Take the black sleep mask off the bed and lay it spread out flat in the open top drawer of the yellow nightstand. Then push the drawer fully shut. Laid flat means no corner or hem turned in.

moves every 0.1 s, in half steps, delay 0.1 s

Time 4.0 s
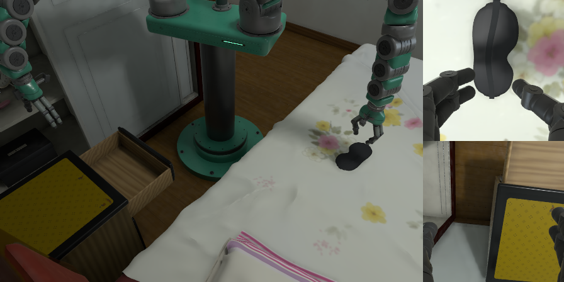C546 R342680465500600500585501447126t500425646i512574647m488574647e372573506 L640732479500600500437500578042t500530646i512471647m488471647e635601492

L498530498
L498546496
L498554496
L498558496
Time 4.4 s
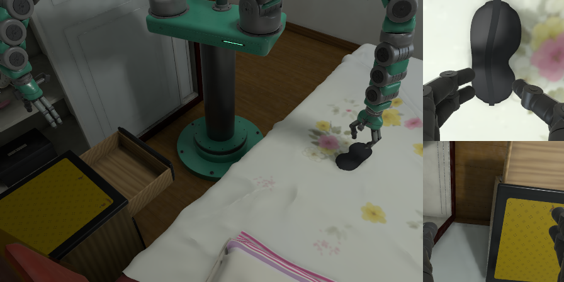C546 R342680465500600500585501447126t500425646i512574647m488574647e372573506 L640741479499600500437499578042t500530646i512471647m488471647e635609490

L500556496
L500550498
L498546500
L502538498
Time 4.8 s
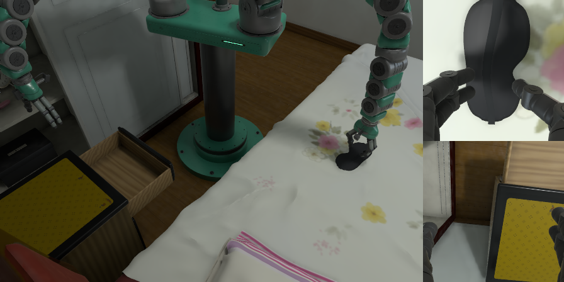C546 R342680465500600500585501447126t500425646i512574647m488574647e372573506 L639752478499600500437499578042t500530646i512471647m488471647e634620488

L502532498
L500526500
L500520500
L500512500
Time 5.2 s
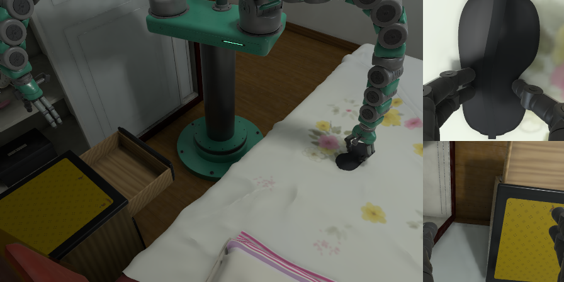C546 R342680465500600500585501447126t500425646i512574647m488574647e372573506 L640758478500600500437500578042t500530646i512471647m488471647e633626486

hold
hold
Lt500496499i500503500m500503500
Lt500494499i500505500m500505500
hold
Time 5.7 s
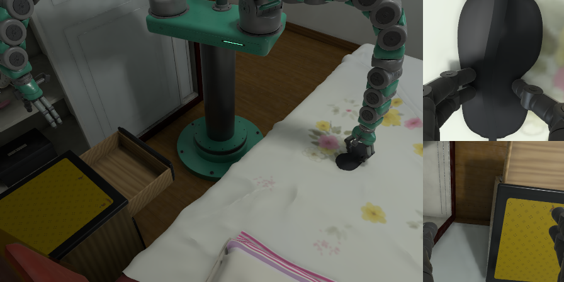C546 R342680465500600500585501447126t500425646i512574647m488574647e372573506 L640758478500600500437500578039t500529645i512473646m488473646e633626486

Lt500496500i500505500m500505500
Lt500496500i500504500m500504500
Lt500496500i500504500m500504500
Lt500496500i500504500m500504500
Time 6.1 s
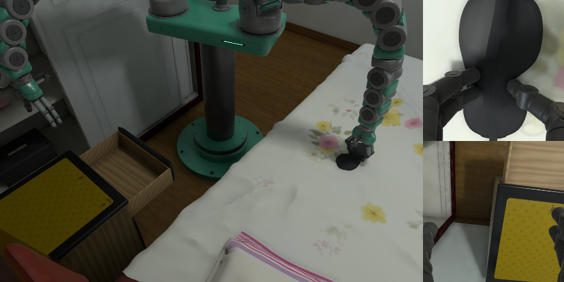C546 R342680465500600500585501447126t500425646i512574647m488574647e372573506 L640758478500600500437500578029t500523645i512478646m488478646e633626486

Lt500496500i500504500m500504500
Lt500496500i500504500m500504500
Lt500496500i500504500m500504500
Lt500496500i500504500m500504500
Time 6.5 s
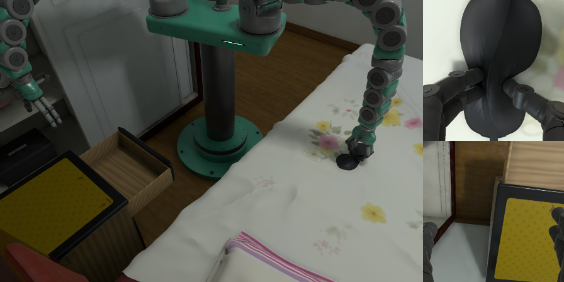C546 R342680465500600500585501447126t500425646i512574647m488574647e372573506 L640758478500600500437500578020t500519645i512482646m488481646e633626486

Lt500496500i500504500m500504500
Lt500496500i500504500m500504500
Lt500496500i500504500m500504500
Lt500496500i500504500m500504500
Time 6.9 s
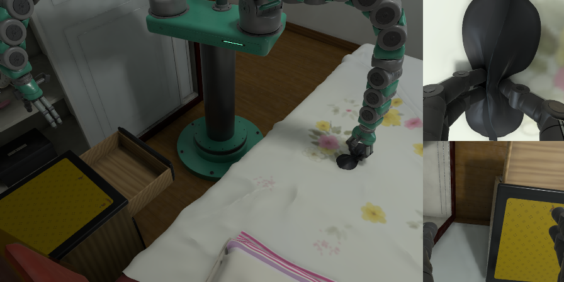C546 R342680465500600500585501447126t500425646i512574647m488574647e372573506 L640758478500600500437500578011t500514645i512486646m488486646e633626486

Lt500496500i500504500m500504500
Lt500496500i500504500m500504500
Lt500496500i500504500
Lt500495500i500504500m500504500
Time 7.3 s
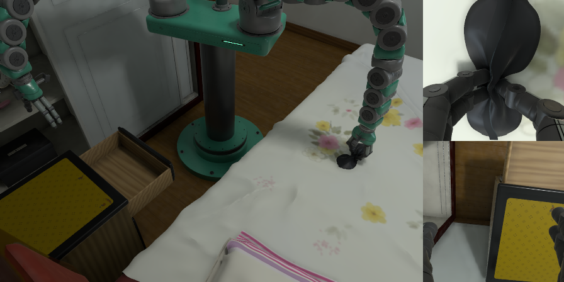C546 R342680465500600500585501447126t500425646i512574647m488574647e372573506 L640758478500600500437500578004t500510646i512490646m488490646e633626486

Lt500495500i500504501
Lt500499499i500505500m500504500
Li500506500m500505500
Lt500499499i500502499m500506500
Lm500506499
Lm500507499
Lt500495498i500504499m500504498
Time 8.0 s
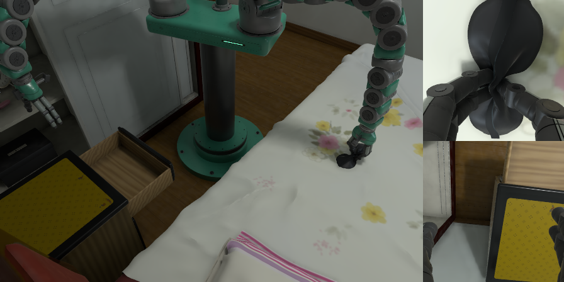C546 R342680465500600500585501447126t500425646i512574647m488574647e372573506 L640758478500600500437500578002t500512646i512492647m488494648e633626486

Lt500491496i500508498m500506497
Lt500487494i500510496m500509495
L496500502i500510496
L498490502
L498474502
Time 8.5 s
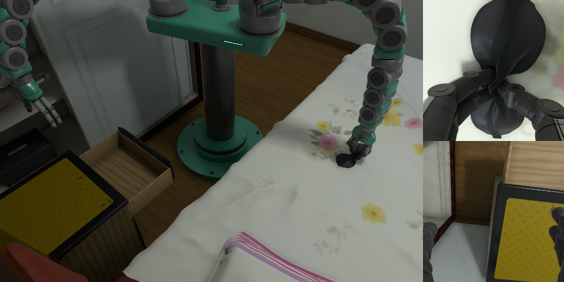C546 R342680465500600500585501447126t500425646i512574647m488574647e372573506 L640758478500600500437500578000t500511646i512494647m488494647e633625486

L498454500
L496440500
L494432500e503436520
L488430500
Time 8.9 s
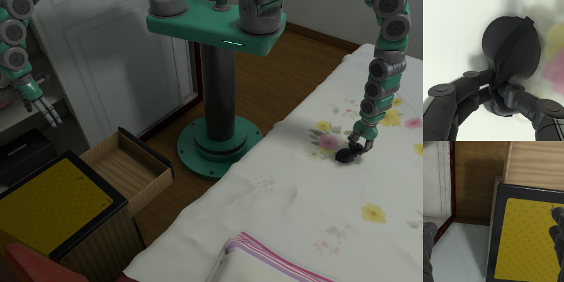C546 R342680465500600500585501447126t500425646i512574647m488574647e372573506 L639747478500600500437500578000t500511646i512494647m488494647e634613489

L482438497
L486446497
L490470500
hold
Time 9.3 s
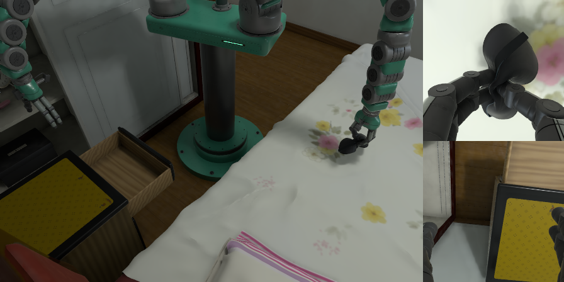C546 R342680465500600500585501447126t500425646i512574647m488574647e372573506 L636735478501600500437500578000t500511646i512494647m488494647e633603490

L498500500
hold
hold
L484488491500502500500
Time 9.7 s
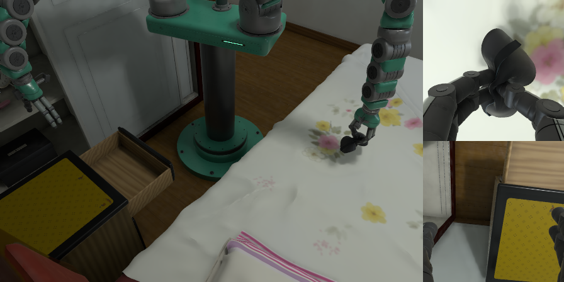C546 R342680465500600500585501447126t500425646i512574647m488574647e372573506 L636735478500600500437500578000t500511646i512494647m488494647e633603490

L461472479500508500500
L441456470500514500500
L429448467500516500500
L419448467500516502500
